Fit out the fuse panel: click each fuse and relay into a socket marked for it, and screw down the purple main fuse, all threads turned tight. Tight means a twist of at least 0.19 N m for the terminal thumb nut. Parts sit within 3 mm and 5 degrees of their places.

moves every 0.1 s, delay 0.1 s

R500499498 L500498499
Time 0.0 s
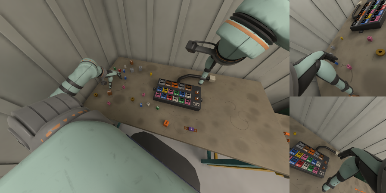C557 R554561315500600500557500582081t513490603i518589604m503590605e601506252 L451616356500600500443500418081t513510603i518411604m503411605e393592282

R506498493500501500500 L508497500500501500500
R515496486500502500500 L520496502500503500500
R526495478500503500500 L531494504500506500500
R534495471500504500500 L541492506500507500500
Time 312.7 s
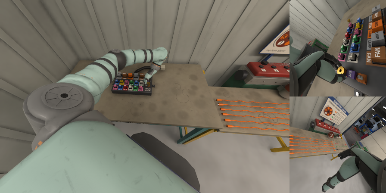C556 R648549237500600500586500550081t513490603i518589604m503590605e591498160 L505630370500600500562500579023t513479605i518443605m503444605e467565345

L499498500500451500500t501503500m500497500
L498499500500450500500m500497500
L498499499500450500500t500501500i500499500
L498499499500450499500i500499500
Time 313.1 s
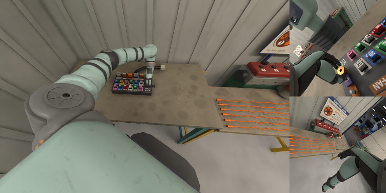C556 R648549237500600500586500550081t513490603i518589604m503590605e591498160 L505630370499600500491500600029t513482605i518441605m503440605e458565345

L499499499500450499500m500499500e455496496
L499498500500450499500
L499498499500450499500
L499499499500450499500
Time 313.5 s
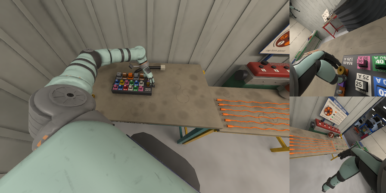C556 R648549237500600500586500550081t513490603i518589604m503590605e591498160 L505630370499600500424499565030t513482605i518440605m503439605e439564344

L499499499500450500500
L499499499501452500500e476476494
L499499498501457499500
L500498498500463499500
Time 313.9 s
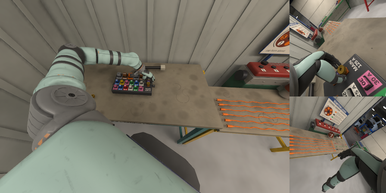C556 R648549237500600500586500550081t513490603i518589604m503590605e592498160 L505630370498600500400498495030t513482605i518440605m503439605e425557340

L501498497499465499500e493495497
L500499497500463499500e489519492
L499499499501460500500
L499498501501455500500
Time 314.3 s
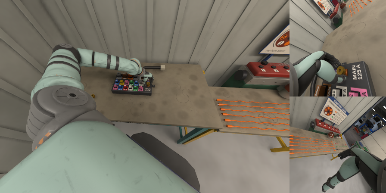C556 R648549237500600500586500550081t513490603i518589604m503590605e592498160 L505631369499600499418498443030t513482605i518440605m503439605e421556339

L500498501501451500500
L500498501501450500500
L500498500501449501500
L499498500501449501500
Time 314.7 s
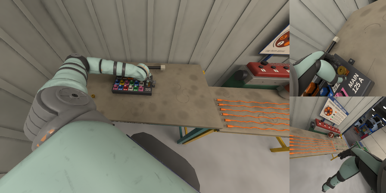C556 R648549237500600500586500550081t513490603i518589604m503590605e592498160 L505630370501600499479499402030t513482605i518440605m503439605e426566339

L499499499501450501500
L499499499500456501500e536511506
L499498499500465502500
L499498499500479502500
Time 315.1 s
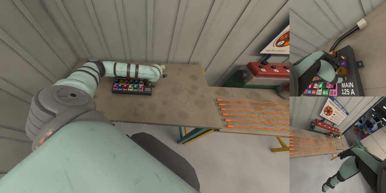C556 R648549237500600500586500550081t513490603i518589604m503590605e591498160 L505630370501600500547499412030t513482605i518440605m503439605e440574341

L499498499500492501500
hold
hold
L499500500t500498500i500501500m500501500
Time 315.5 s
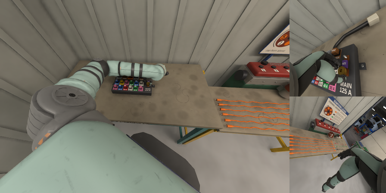C556 R648549237500600500586500550081t513490603i518589604m503590605e591498160 L505630370500600500558500419030t513482605i518440605m503439605e445574342

L500501500t500494500i500505500m500505500
L500501500
L499500500500502500500t500497500i500505500m500505500
L499500499500513500500i500501500m500501500
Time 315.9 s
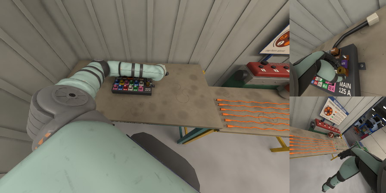C556 R648549237500600500586500550081t513490603i518589604m503590605e591498160 L505631370500600500558500418023t513479605i518444605m503443605e446574342

L498500499500525500500t501492498i499504499m500501499
L498499500500537499500t501486496i499508497m500503498
L498499500500546499500t501483494i499511496m500504498
L498499500500550500500t500484495i500510497
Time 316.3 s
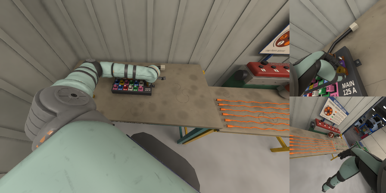C556 R648549237500600500586500550081t513490603i518589604m503590605e591498160 L505631370500600500517500401020t514477605i517445605m503445604e437574340

L498498500500551500500t500484495i500511497m500504499e467476495
L499498500500551499500
L499498500499550499500
L499498500499546499500t499484495
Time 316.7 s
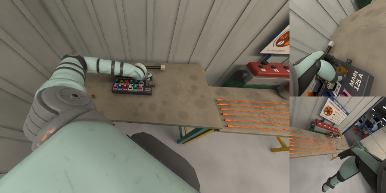C556 R648549237500600500586500550081t513490603i518589604m503590605e592498160 L505631370499600500443499418019t514476604i518444605m503446604e424565338

L499498499499542499500e499474504
L498498500500539499500
L498498501500537499500
L499498502500535500500
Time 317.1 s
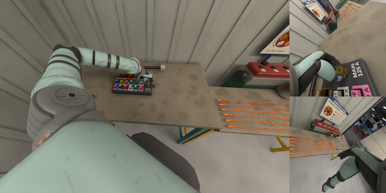C556 R648549237500600500586500550081t513490603i518589604m503590605e592498160 L505631370499600500405499469018t513476604i518444605m503445605e422555339

L499498501500540500500
L499498501499546499500
L500498501499550499500
L500498500499550500500
